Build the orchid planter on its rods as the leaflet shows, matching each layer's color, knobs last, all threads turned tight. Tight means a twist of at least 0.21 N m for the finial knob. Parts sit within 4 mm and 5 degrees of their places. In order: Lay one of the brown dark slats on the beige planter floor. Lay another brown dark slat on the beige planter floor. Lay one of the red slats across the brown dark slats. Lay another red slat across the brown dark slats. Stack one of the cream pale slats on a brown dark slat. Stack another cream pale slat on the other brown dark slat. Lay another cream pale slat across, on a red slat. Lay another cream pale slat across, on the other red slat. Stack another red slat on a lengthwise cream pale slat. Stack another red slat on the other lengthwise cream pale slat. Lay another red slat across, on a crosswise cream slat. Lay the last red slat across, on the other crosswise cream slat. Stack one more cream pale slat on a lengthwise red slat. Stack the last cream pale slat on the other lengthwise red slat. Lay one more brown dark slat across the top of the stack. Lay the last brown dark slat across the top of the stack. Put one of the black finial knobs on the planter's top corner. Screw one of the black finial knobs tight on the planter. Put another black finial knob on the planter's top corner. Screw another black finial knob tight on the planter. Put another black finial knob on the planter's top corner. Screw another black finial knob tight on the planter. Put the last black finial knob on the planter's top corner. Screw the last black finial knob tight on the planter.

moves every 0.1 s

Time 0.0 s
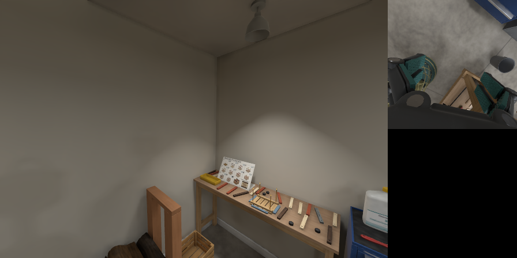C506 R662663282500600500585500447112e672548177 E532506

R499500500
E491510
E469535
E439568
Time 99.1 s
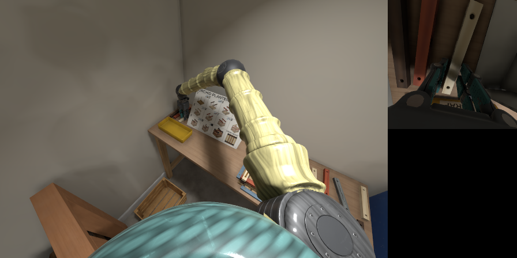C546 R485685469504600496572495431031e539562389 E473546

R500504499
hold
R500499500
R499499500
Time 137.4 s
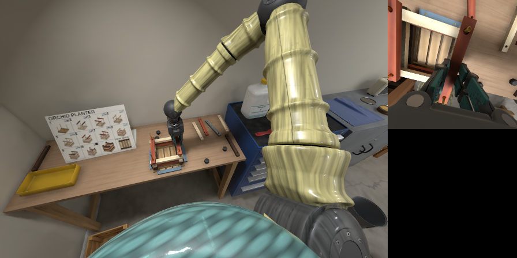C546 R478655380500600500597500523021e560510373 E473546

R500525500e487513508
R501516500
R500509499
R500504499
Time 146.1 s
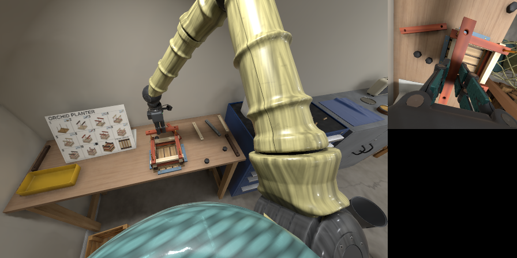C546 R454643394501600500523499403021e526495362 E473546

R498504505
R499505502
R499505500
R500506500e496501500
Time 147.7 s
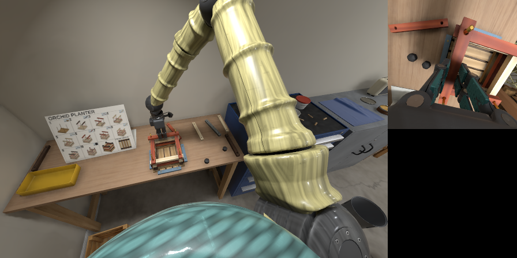C546 R453658395500600500523499403021e519504366 E473546

R500505498
R500501499500500500510
hold
hold
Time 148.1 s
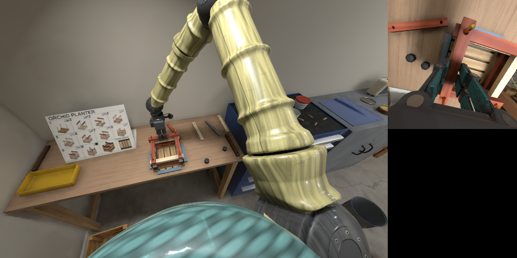C546 R453660395501600500523500403025e518505367 E473546

hold
hold
hold
hold
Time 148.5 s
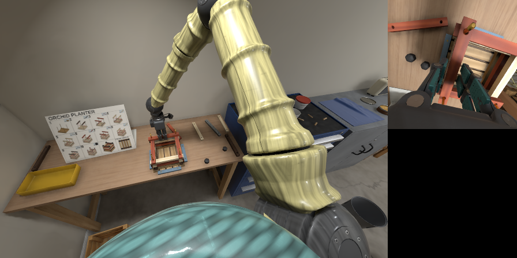C546 R453660395500600500523499403031e519505367 E473546

R500495500
R500488500
R500478499
R500470500500499500500e514482492
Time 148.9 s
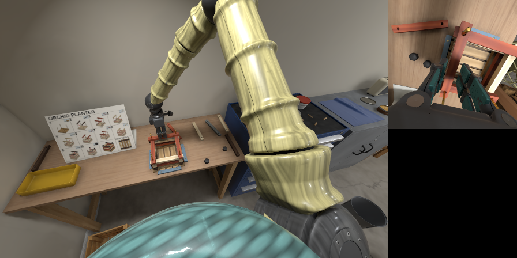C546 R454653395500600500523500403031e521502366 E473546

R501465505500495500500e520483493
R503467510500489500500e525489498
R506483518500481500500e527504508
R507500523500475500500e524518516
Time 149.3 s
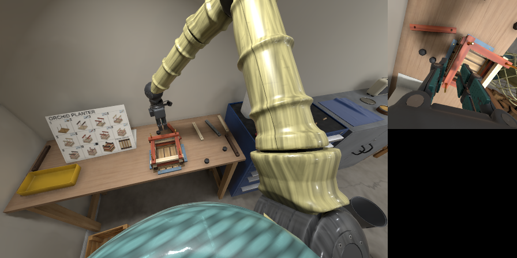C546 R455643401500600500543500410031e531498366 E473546

R507514522499472500500e519526520
R505519520500471500500
R505522517500472500500
R505522516500472500500
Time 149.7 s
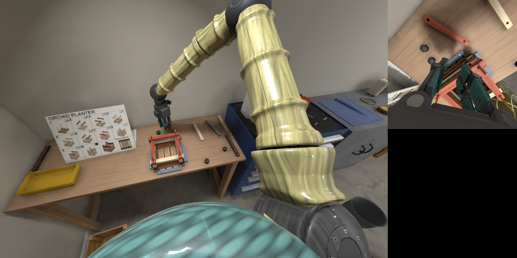C546 R458651409500600499577499436031e539511374 E473546

R505522516500472500500e510527514
R505522516500472500500e508526512
R505522517501471500500e510527512
R505521516501471501500e510527512
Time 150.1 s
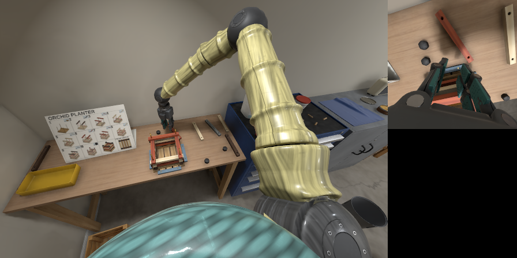C546 R461660417501600500597499474031e543523379 E473546

R505521516500472501500e509527511
R505522516500472500500e507527510
R505522516500472500500e506527509
R505522517500472500500e506526508
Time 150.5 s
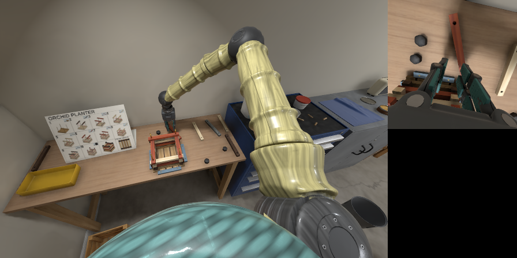C546 R464670424501600499599500517031e547535384 E473546

R504521516501473501500
R505519514501475501500
R504516512501479500500
R503512510500483500500
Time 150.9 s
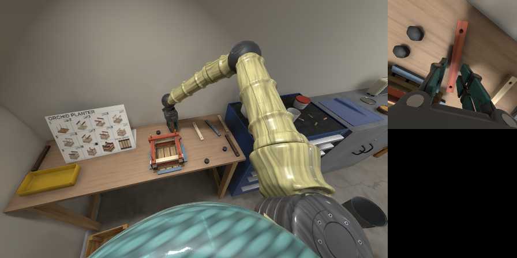C546 R465678430500600500587500549031e549545387 E473546

R501508506500488500500
R501505503501493500500
R500502501501497500500
hold
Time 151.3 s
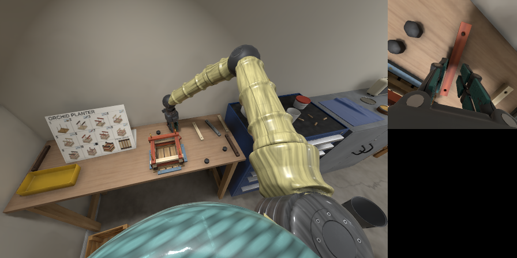C546 R466680432500600500582500557031e549549387 E473546

hold
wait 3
R500504499
R500508499500499500500
R500512499
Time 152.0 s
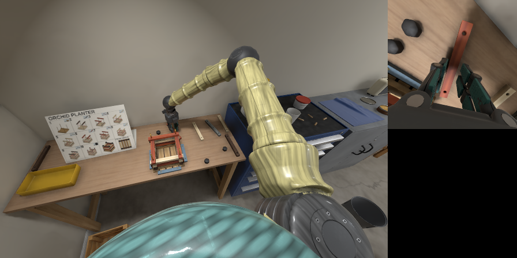C546 R466682432500600500582500558031e549550388 E473546

R500513500
R500511500
R499506500
hold
